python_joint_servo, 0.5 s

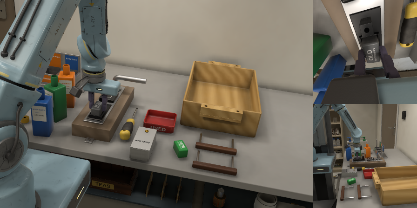R joints -68 34 20 120 -31 34 6, 110 430 81, -1 0 -100, 100 0 -1, 28. Torso joints 511. Camera 439 -476 632, -13 86 -49, 98 19 9
arm.servo_j([-1.181, 0.598, 0.351, 2.095, -0.545, 0.596, 0.099])
arm.gripper.move(0.028)
torso.move(0.511)

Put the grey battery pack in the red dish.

arm.servo_j([-1.124, 0.538, 0.399, 2.058, -0.526, 0.710, 0.003])
arm.gripper.move(0.000)
